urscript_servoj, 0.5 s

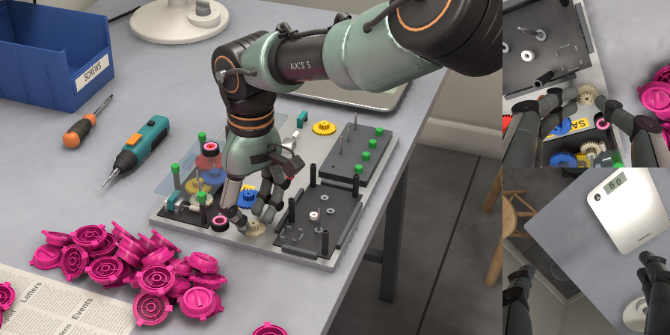R joints 57 -20 19 -11 -77 -70, 622 -18 216, 0 0 -100, 0 100 0, 126, tips 0 -75 146, 12 74 147, -12 74 147. L joints -15 34 79 35 -65 -85, 303 477 37, 0 2 -100, -21 98 2, 21, tips 0 19 146, 12 -18 146, -12 -18 146. Torso joints 889. Base. Camera -415 923 735, 69 -43 -59, -55 -83 -4
servoj([0.9911, -0.3554, 0.3276, -0.1972, -1.3526, -1.2260]) # right
rq_move(0) # right
set_thumb([0.000, -0.075, 0.146]) # right
set_index([0.012, 0.074, 0.147]) # right
set_middle([-0.012, 0.074, 0.147]) # right
servoj([-0.2689, 0.6015, 1.3720, 0.6190, -1.1382, -1.4763]) # left
rq_move(213) # left
set_thumb([0.000, 0.019, 0.146]) # left
set_index([0.012, -0.018, 0.146]) # left
set_middle([-0.012, -0.018, 0.146]) # left
set_torso([0.889])
set_base([0.000, 0.000, 0.0000])

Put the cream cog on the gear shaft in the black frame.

servoj([0.9967, -0.3552, 0.3167, -0.1959, -1.3475, -1.2242]) # right
servoj([-0.2522, 0.5823, 1.3343, 0.6052, -1.1214, -1.4956]) # left
rq_move(212) # left
set_middle([-0.012, -0.019, 0.146]) # left
